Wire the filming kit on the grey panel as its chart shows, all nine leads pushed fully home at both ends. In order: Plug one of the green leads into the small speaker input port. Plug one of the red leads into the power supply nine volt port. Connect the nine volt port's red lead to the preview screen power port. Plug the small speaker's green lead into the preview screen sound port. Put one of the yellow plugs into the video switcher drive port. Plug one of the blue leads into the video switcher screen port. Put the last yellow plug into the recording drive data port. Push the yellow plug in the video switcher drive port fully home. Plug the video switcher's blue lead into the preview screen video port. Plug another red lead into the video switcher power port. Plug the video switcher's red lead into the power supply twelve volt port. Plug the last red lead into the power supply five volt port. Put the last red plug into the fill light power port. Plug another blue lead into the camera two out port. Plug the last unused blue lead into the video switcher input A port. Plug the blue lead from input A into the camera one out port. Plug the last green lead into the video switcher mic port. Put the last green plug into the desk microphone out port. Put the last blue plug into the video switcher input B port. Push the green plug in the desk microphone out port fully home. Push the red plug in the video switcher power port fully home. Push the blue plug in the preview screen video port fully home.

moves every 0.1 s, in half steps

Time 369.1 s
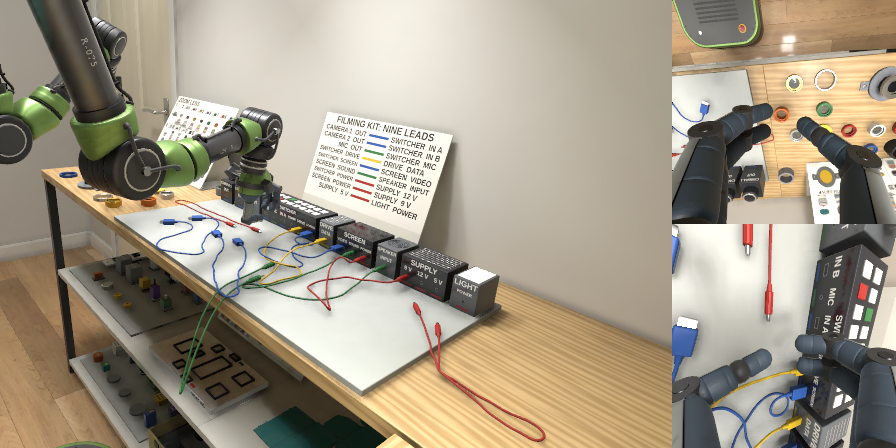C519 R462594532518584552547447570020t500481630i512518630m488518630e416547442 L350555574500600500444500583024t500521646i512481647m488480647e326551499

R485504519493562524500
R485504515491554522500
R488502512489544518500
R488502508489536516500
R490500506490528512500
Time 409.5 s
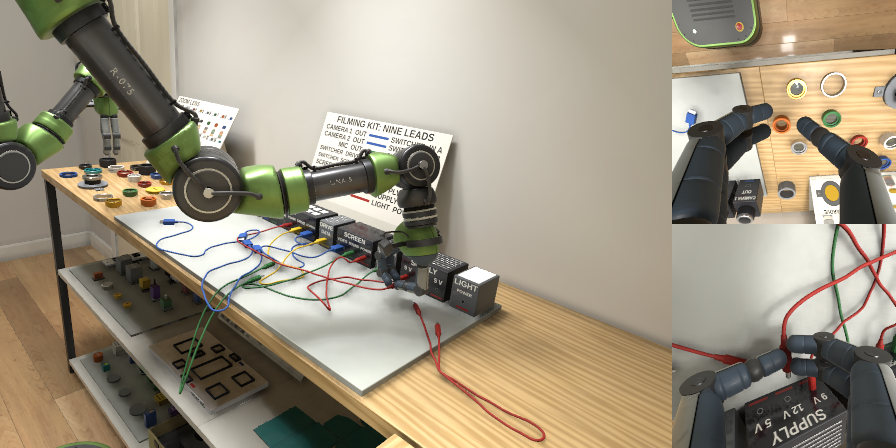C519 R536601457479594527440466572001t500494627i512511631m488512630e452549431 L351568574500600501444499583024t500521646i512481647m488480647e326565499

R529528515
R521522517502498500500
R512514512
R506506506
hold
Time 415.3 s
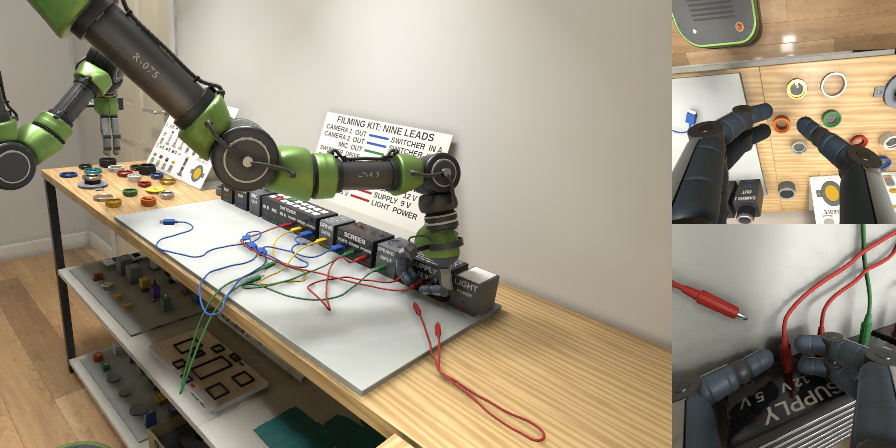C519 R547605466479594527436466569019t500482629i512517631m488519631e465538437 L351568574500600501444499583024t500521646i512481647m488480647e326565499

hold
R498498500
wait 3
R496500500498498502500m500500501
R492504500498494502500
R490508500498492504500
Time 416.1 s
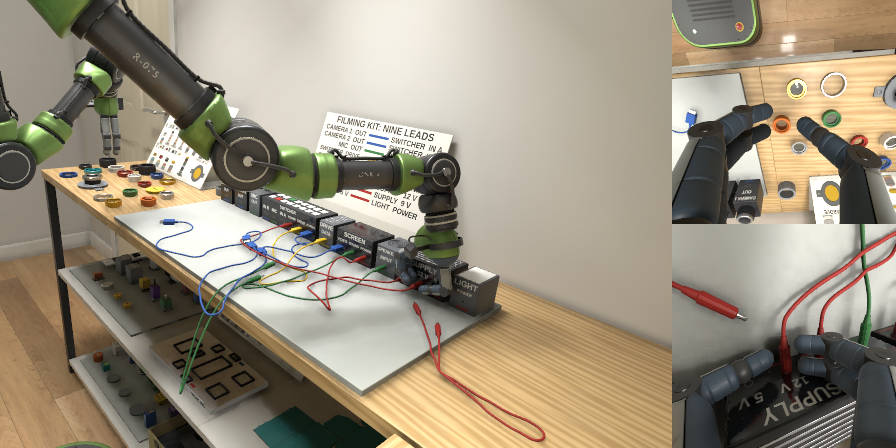C519 R546605466478594526435466568019t500482629i512517631m488519631e465538437 L351568574500600501444499583024t500521646i512481647m488480647e326565499

R490510500498490504500m500499500
R492506500m500498500
hold
hold
hold
hold
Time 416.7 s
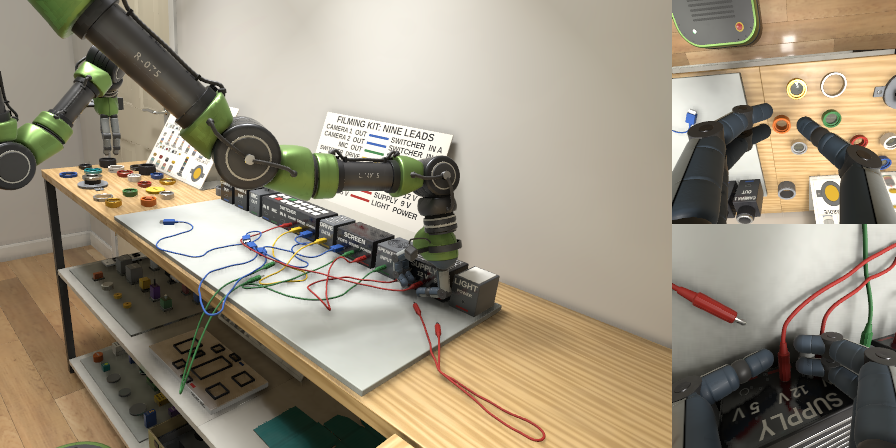C519 R545606466475594524433466566018t500482629i512517631m488518631e465537438 L351568574500600501444499583024t500521646i512481647m488480647e326565499

Rt500504501i500496500m500495500
Ri500495500
Rt500505500i500495500m500495500
Rt500506500i500495500m500494500
Rt500506500i500495500m500495500
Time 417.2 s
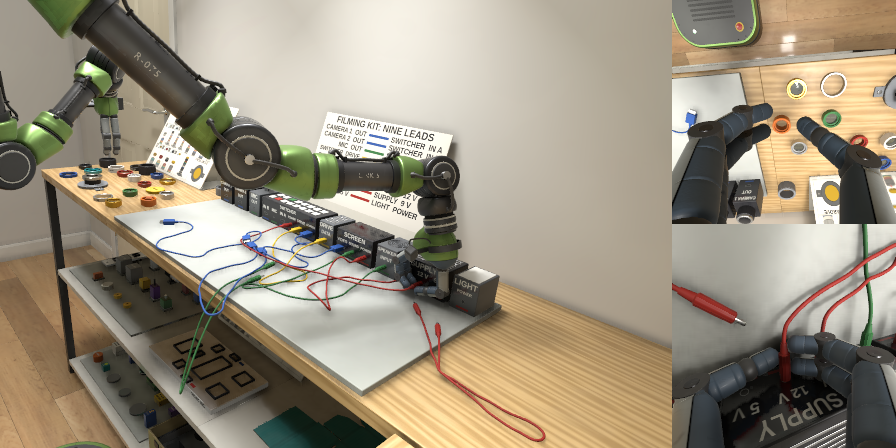C519 R545606466475594524433466566006t500488630i512511631m488511631e465537438 L351568574500600501444499583024t500521646i512481647m488480647e326565499

Rt500500499i500495500m500499500
Rt500505497i500496498m500496498
Rt500512492i500492495m500490494
Rt500518488i500488492m500486492
Rt500518487i500487492m500485491
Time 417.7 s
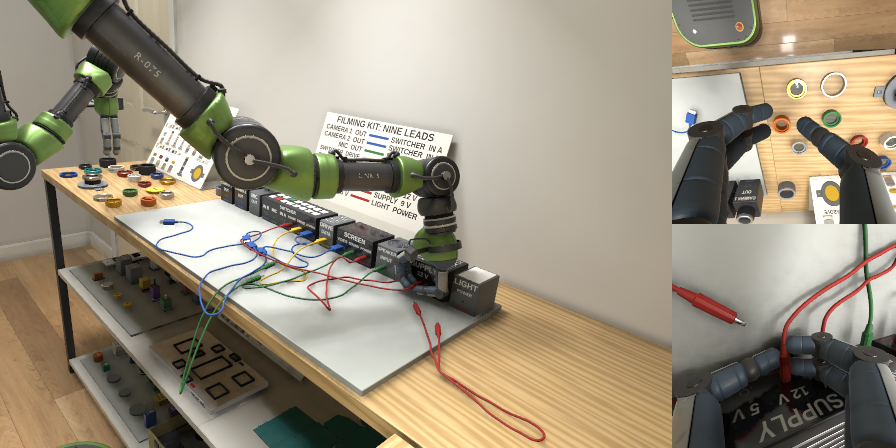C519 R545606466475594524433465566003t500490629i512509630m488510631e465537438 L351568574500600501444499583024t500521646i512481647m488480647e326565499

hold
R498494500
R498492500
R500490502
R504490504
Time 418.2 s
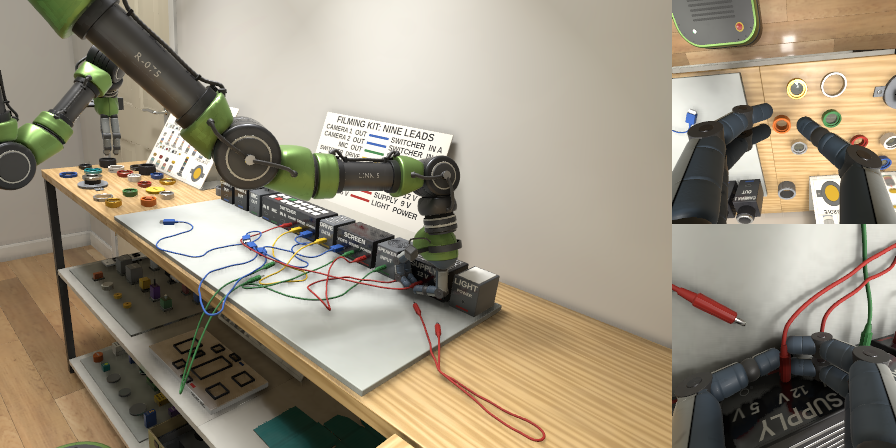C519 R545606466475594524433465566002t500490629i512509630m488510631e465537438 L351568574500600501444499583024t500521646i512481647m488480647e326565499

R506490506
R508492508
R510492510
R512492512500500498500
R513492515
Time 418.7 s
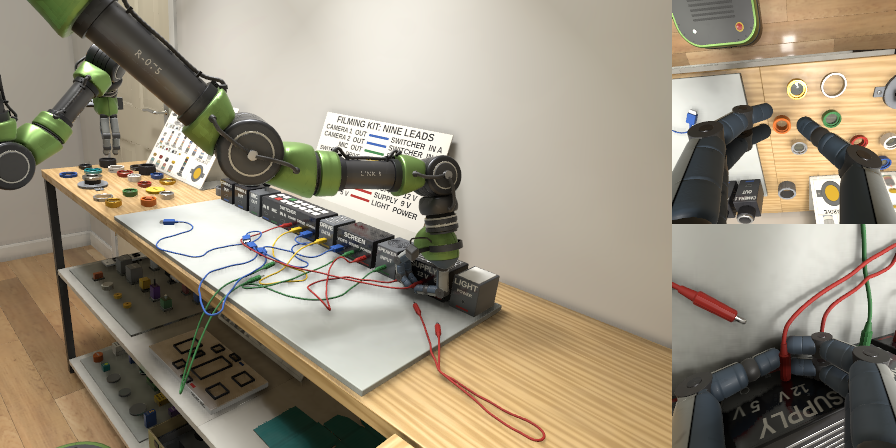C519 R545606466475594524433465566002t500490629i512509630m488510631e467536438 L350568573500600501444499583024t500521646i512481647m488480647e326565499

R515492517
hold
hold
R508490508 L500500502
R500492502
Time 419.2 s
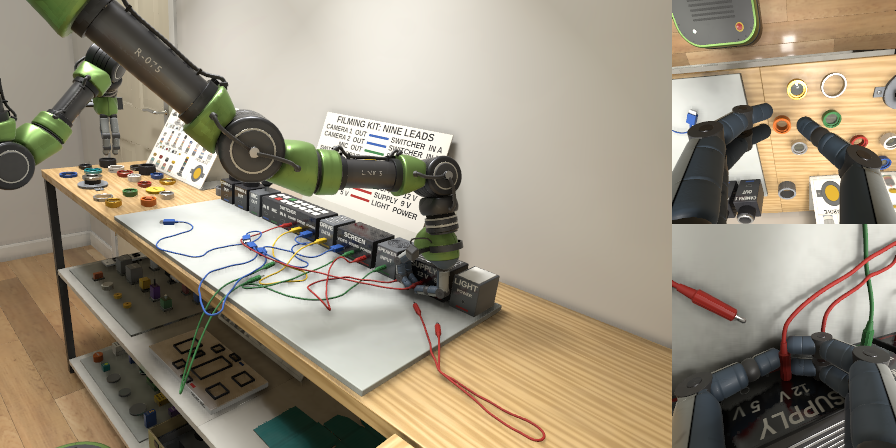C519 R546606467475594524433465566002t500490629i512509630m488510631e467535439 L350568573500600501444499583024t500521646i512481647m488480647e326565500

R496492498
R494492498
R494492498
hold
hold
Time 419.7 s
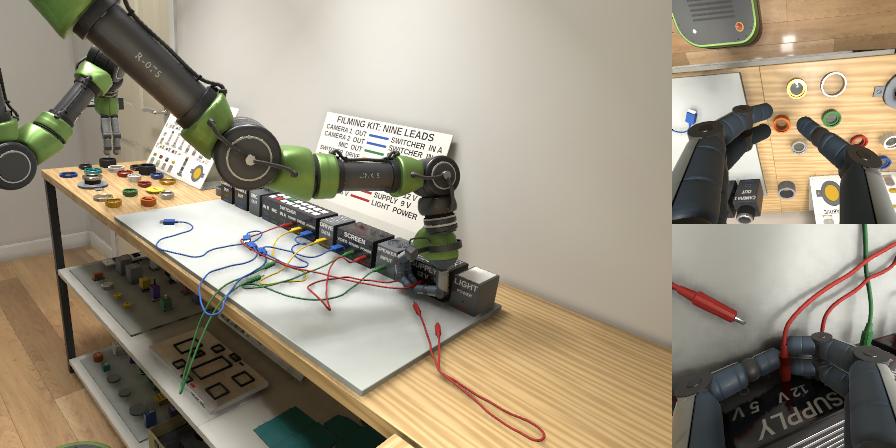C519 R545606466475594524433466566002t500490629i512509630m488510631e465537438 L351568574500600501444499583024t500521646i512481647m488480647e326565499

hold
hold
R498494502t500514490i500489494m500488493
Rt500506495i500496497m500495496
Rt500496500i500505500m500504499
Rt500492501i500508501m500507500
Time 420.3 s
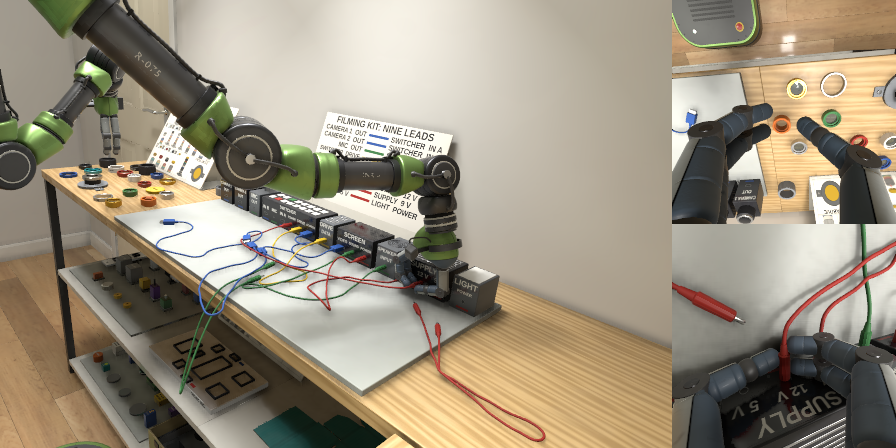C519 R545606467475594524433466566007t500487629i512512630m488512631e465537438 L351568573500600501444499583024t500521646i512481647m488480647e326565499

Rt500492501i500508501m500507500
Ri500505500
Rt500499500i500501500m500502500
hold
Rm500499500
hold
R496496498t500499500i500501500m500501500
R490482492
